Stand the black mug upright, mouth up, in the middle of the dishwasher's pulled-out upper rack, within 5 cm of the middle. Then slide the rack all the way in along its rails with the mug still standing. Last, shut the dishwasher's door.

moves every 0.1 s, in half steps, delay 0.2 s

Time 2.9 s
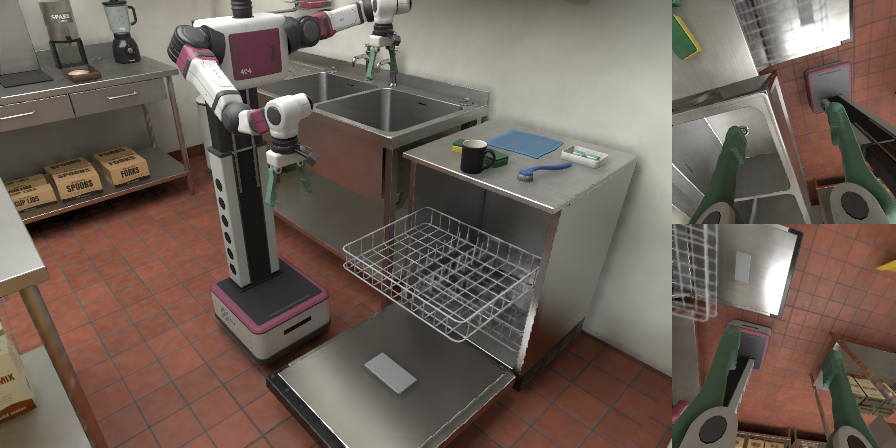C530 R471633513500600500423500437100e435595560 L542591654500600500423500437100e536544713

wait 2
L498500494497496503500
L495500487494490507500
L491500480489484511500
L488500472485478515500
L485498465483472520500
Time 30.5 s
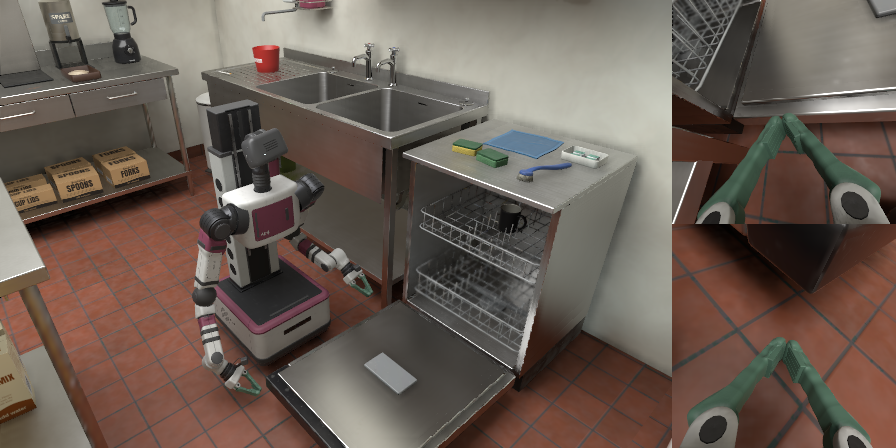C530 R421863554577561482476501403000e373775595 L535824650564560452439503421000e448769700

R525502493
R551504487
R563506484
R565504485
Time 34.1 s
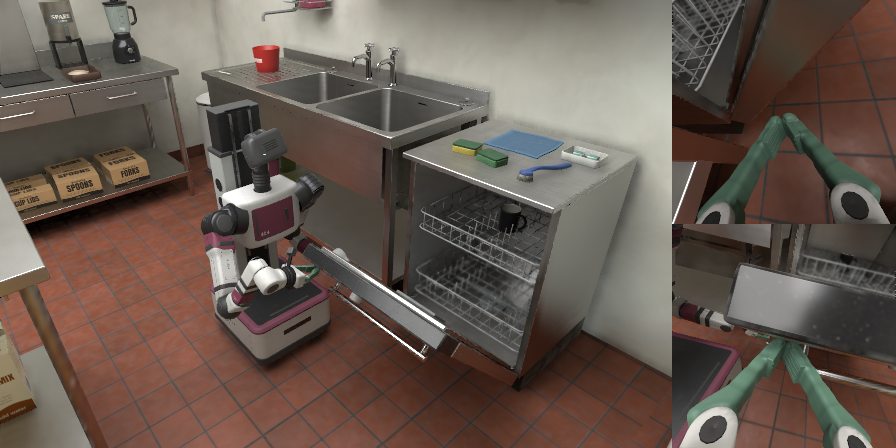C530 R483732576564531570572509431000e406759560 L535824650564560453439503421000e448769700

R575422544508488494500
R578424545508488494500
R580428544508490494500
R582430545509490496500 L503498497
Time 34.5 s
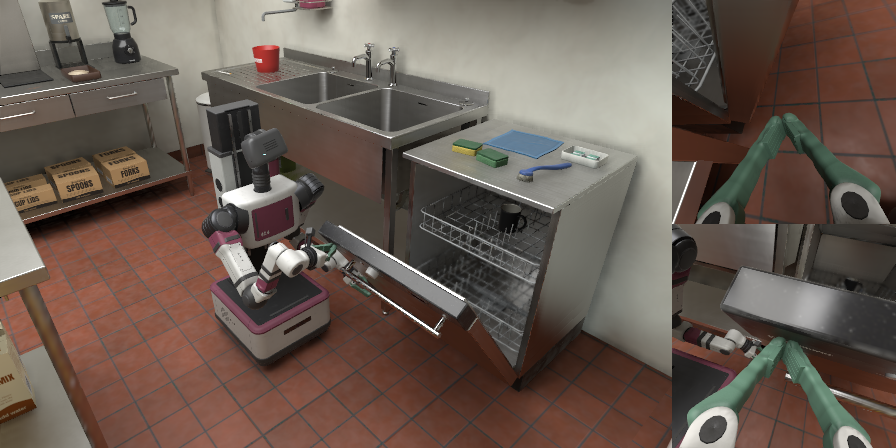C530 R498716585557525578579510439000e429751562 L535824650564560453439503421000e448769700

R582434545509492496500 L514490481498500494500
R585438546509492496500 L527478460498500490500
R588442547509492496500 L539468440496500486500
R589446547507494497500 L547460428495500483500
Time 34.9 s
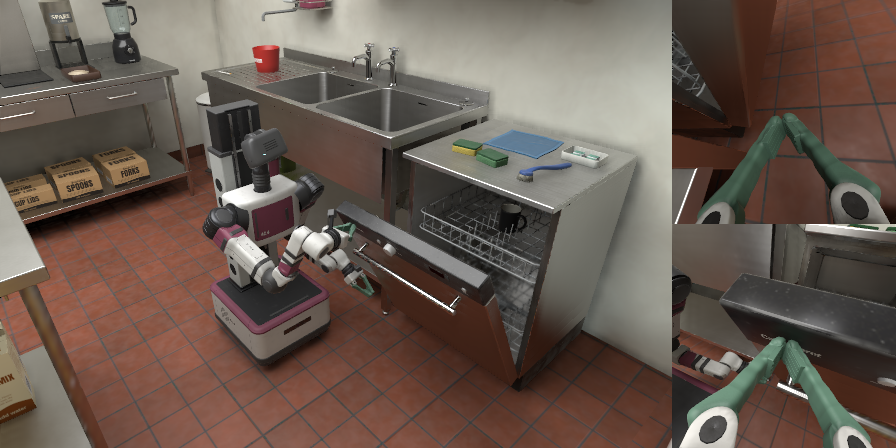C530 R515702595552519584583512446000e446738567 L537823647566558452439504421000e448770699

R589452545507496497500 L550454424494500481500
R583458541507496497500 L548448425492498482500
R566468533506498498500 L545444427491496484500
R544478522504500498500 L544440429490496482500
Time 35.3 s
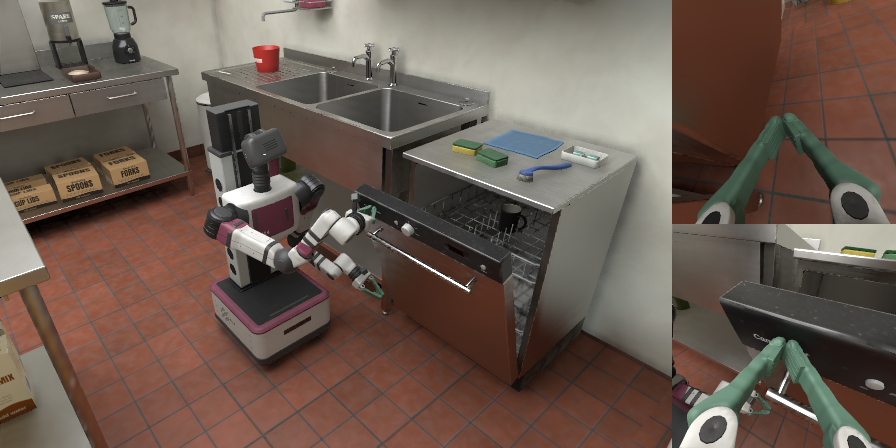C530 R533691605547513587587513452000e458722572 L547813631573547451440509420000e455774690

R507490495 L542436430488494483500
R470498471502500499540 L540434431487494484500
R441502449502500499540 L537428434487492484500
R426500438500500500540 L534424438487490484500
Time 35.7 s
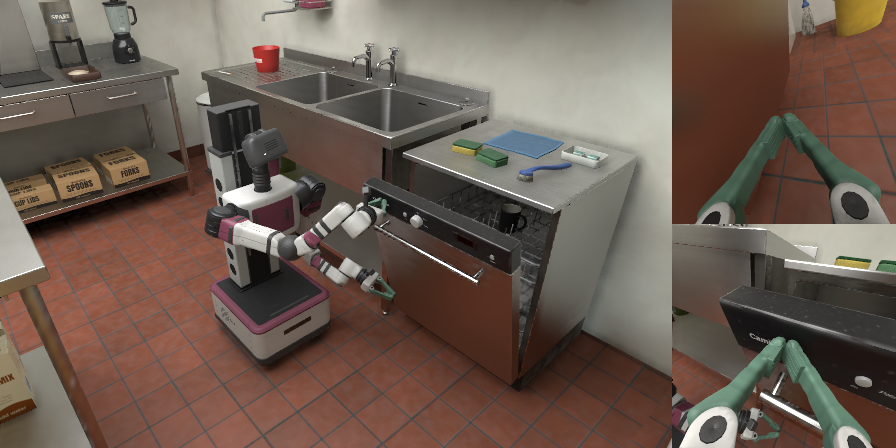C530 R539687607546511588587513453000e461711575 L556800615580534451445510417000e464778680

R418500435500500500540 L531420441484488483500
R418500435500498500540 L528418444482486484500
R421498436500498500540 L526414448482484484500
R425498441500498500540 L524412449482484484500
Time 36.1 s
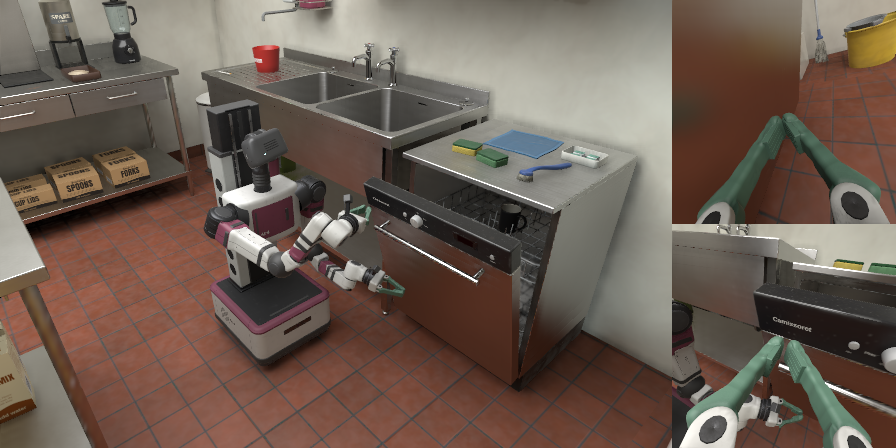C530 R523687593547510587586513452007e453720565 L564783602587518455453507412000e473778670

R438498452500498500540 L523412451482482484500
R457500466500498500540 L520410455481480486500
R478500483500498500540 L518410455480480484500
R491500495500498500540 L519410453482480484500
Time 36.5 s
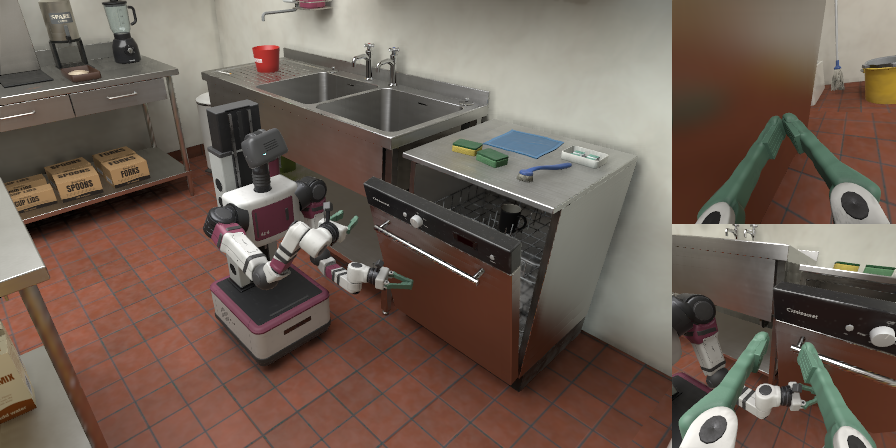C530 R509687582547510587586513451043e442723553 L569764590594501466466499406000e481776657

R500500500500498500540 L520410455484480483500
R500500500500498500535 L519408457485480480500
L520412461486480482500
L523420468487480484500
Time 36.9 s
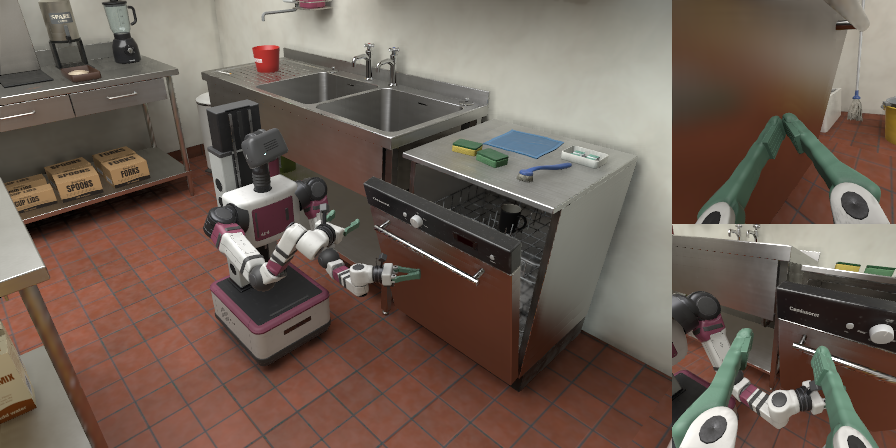C530 R507687580547510588587513452079e439723551 L573744580597486482481490402000e491769642

L526444489491488489500
L527468508498494494500
L519488509500498500500
hold
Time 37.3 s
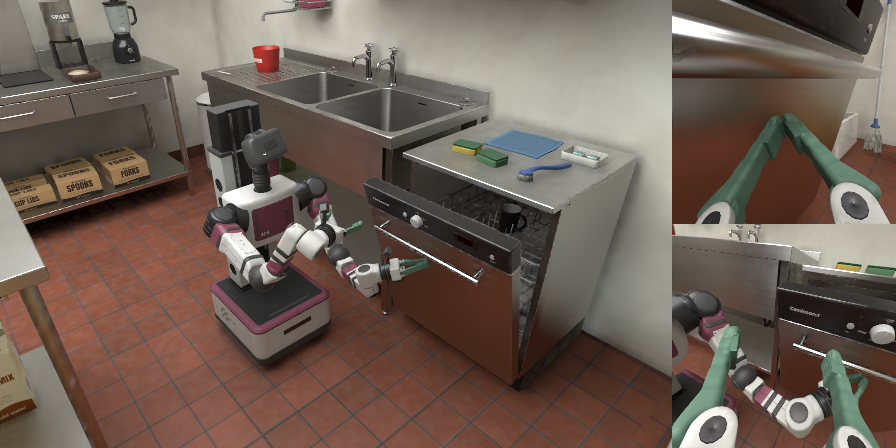C530 R507687580546510588587513453100e440723551 L579729576597474496491483402000e501758631

L500500500
hold
hold
hold
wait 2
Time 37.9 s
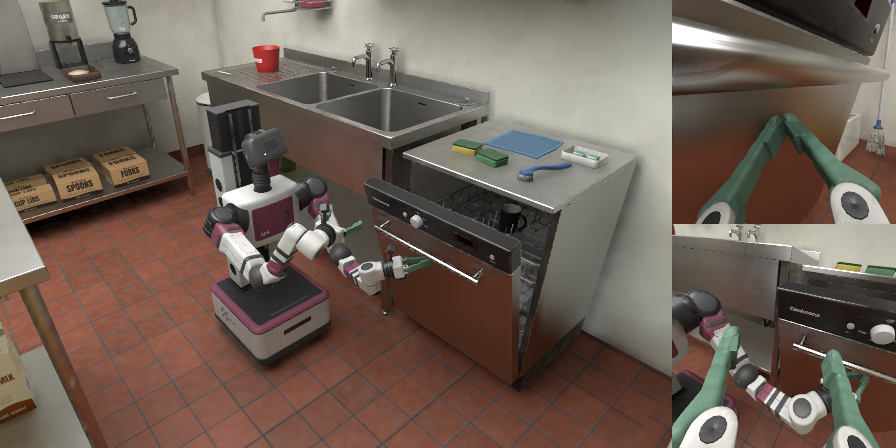C530 R507687580546510588587513453100e440723551 L580728577597475496491483402000e503758631

hold
L511496511
L525490522
L537484532
R500500500 L550478542499500498500
L564474553
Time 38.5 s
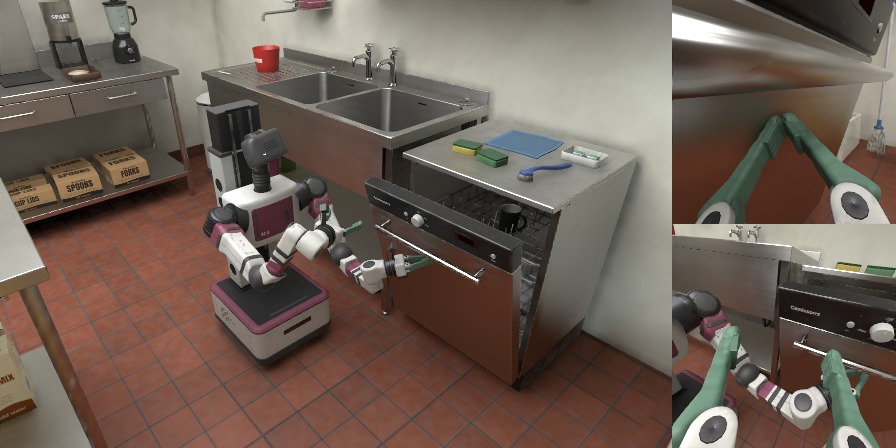C530 R507687580546510588587513453100e439723551 L583727579597475495491483402000e504758632

L571472559
L571474559
L565478555
R499498503 L551484543
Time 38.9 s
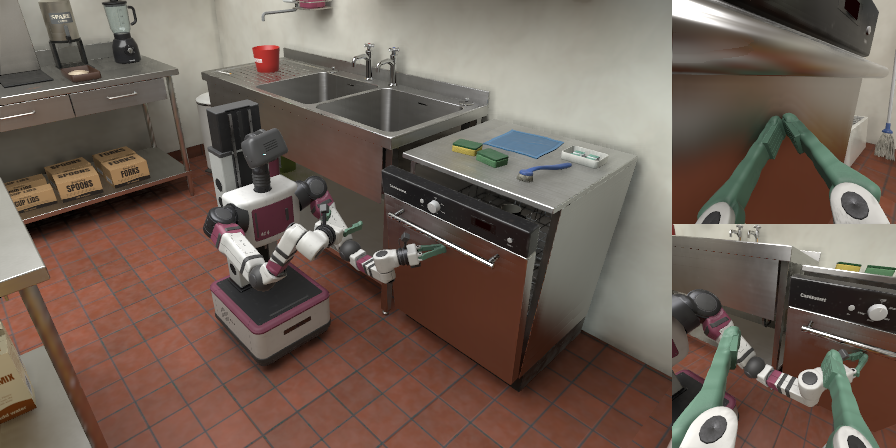C530 R507687580546510588587513453100e439723551 L596722589597474495491483402000e512758638

L537488532
R497500499 L530490524
L530490524
R501500502 L531492526
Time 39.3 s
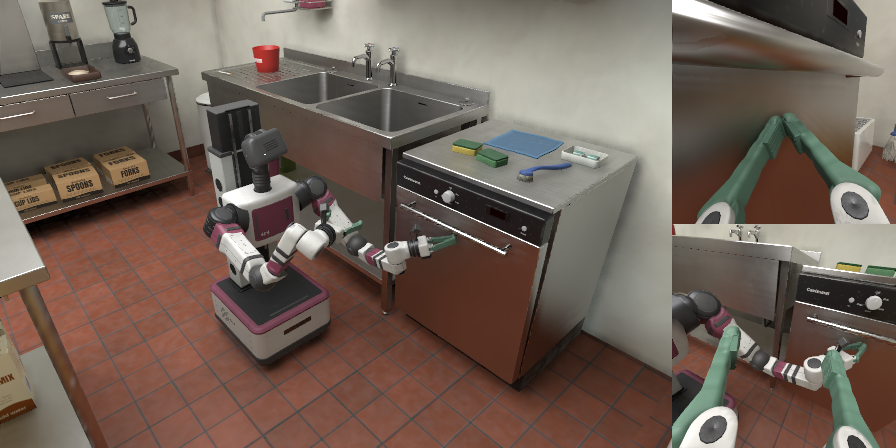C530 R507687580546510588587513453100e440723551 L605720597597474495490483402000e520756645

L501500502500500500510
L495502498500500500505
R501500502
R497500497
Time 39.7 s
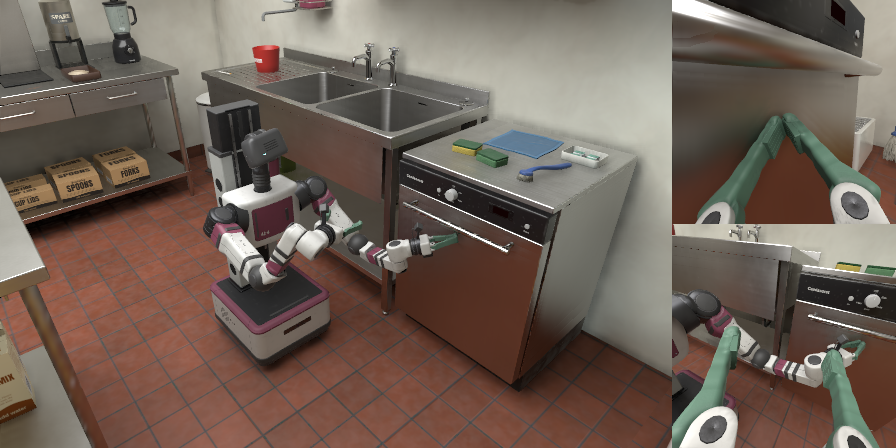C530 R507687581546510588587513453100e439723551 L607721599597475495491482402000e521756646

L498500494
L498498496500500500500
hold
L497500497
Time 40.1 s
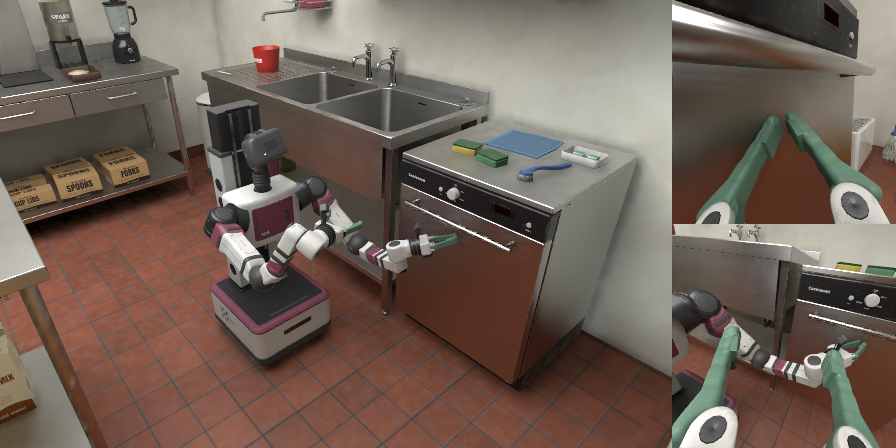C530 R507687580546510588587513453100e440723551 L607720599597475495490483402002e521756647

R500500500 L484500487
L465500474500500500540
L445498458500500500540
L432498447500500500540
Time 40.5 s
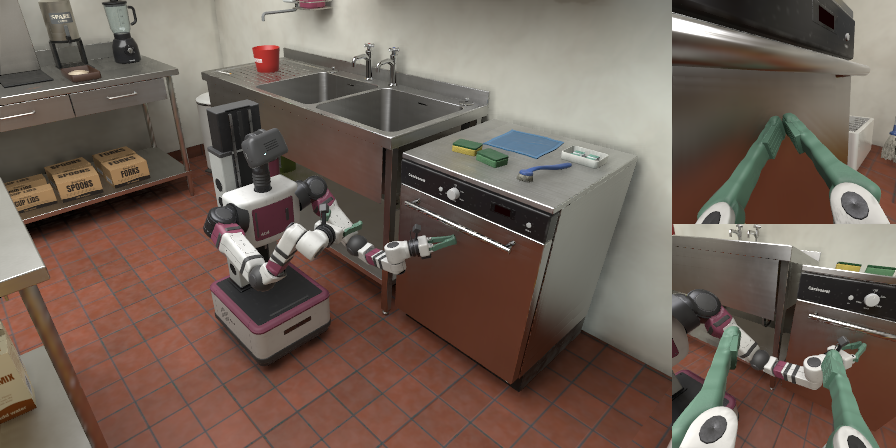C530 R507687580546510588587513453100e439723551 L604720596597475495490483402000e520756645

L427498442500500500540
L430500443499500498540
L443500453499500498540
L458500463500500500540
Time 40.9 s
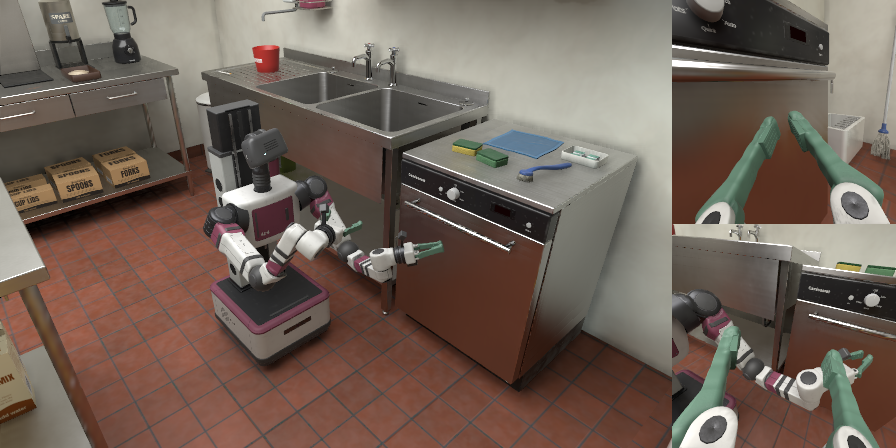C530 R507687580546510588587513453100e439723551 L589720584597475495490482402017e510757636

L477500482500500500540
L493498494500500500540
L500500500500500500540
L500500500500500500540
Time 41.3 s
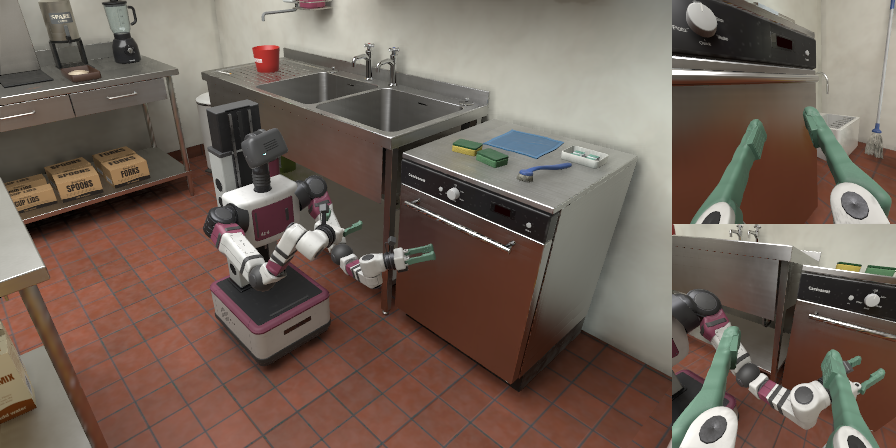C530 R507687580546510588587513453100e439723551 L581720578597475495491482402053e504757630

L500500500500500500534
hold
hold
hold
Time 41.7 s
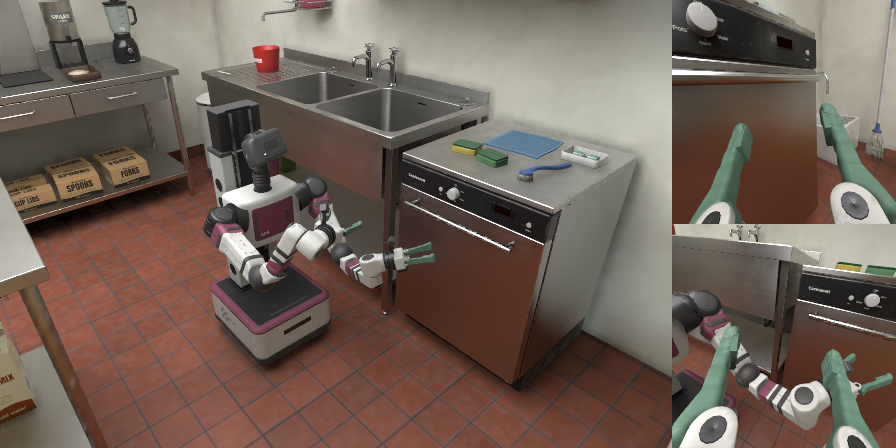C530 R507687580546510588587513453100e439723551 L581720578597475495491482402089e504756630

L500500500
hold
hold
hold
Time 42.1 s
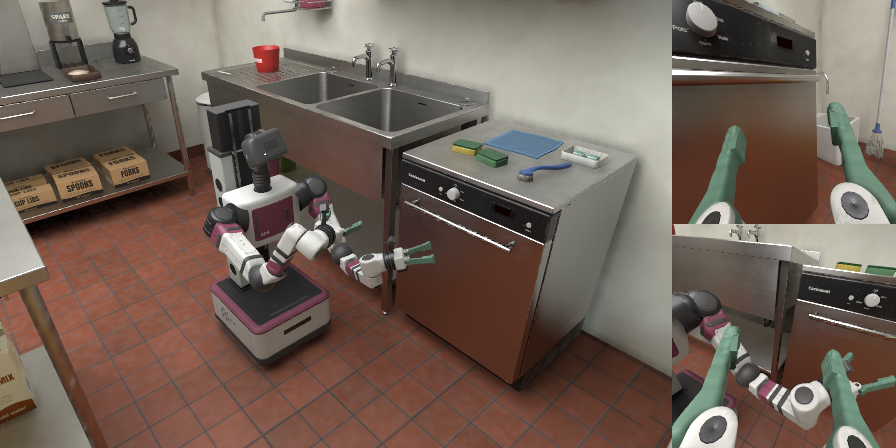C530 R507687580546510588587513453100e439723551 L581720578597475495491482402100e504756630

hold
hold
hold
hold
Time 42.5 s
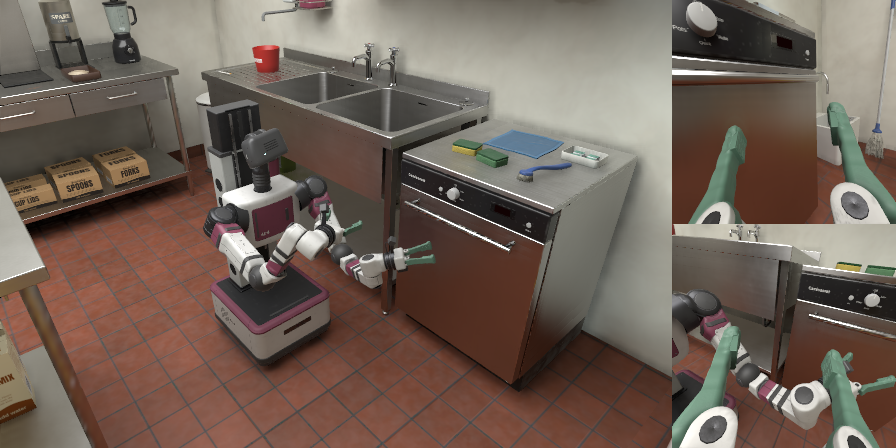C530 R507687580546510588587513453100e439723551 L581720578597475495491482402100e504756630

hold
hold
hold
hold
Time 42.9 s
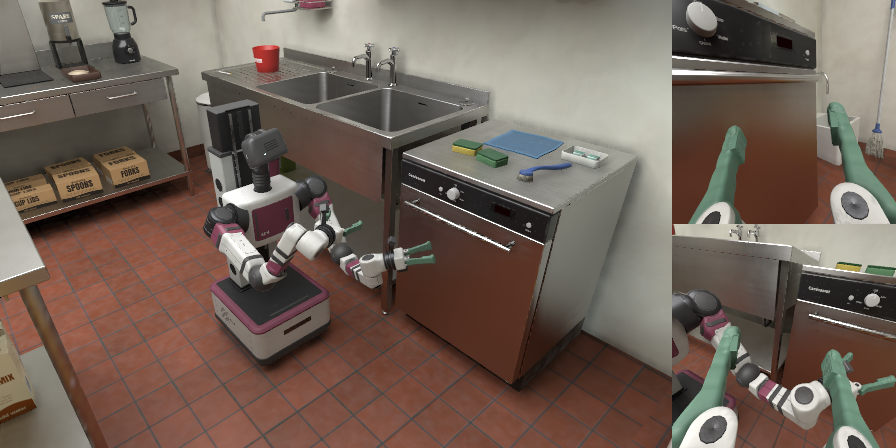C530 R507687580546510588587513453100e439723551 L581720578597475495491482402100e504756630

done
